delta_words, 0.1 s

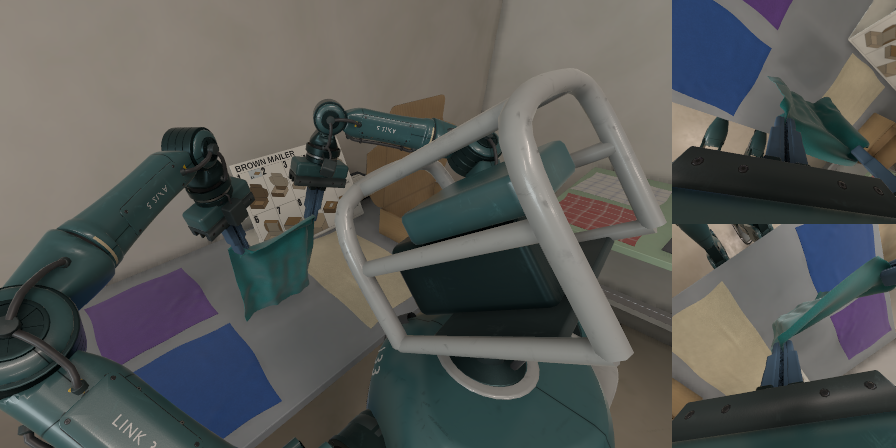R -62 360 639, -22 97 -10, -89 -24 -38, 2. L -187 358 522, 13 97 21, 50 -25 83, 2. Base. Camera 624, -1 52 86, 100 2 0

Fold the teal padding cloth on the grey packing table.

R right 1 down 1 away 2 tipaway 0 close 2 L left 3 down 1 near 1 tipaway 0 close 2 B500500500
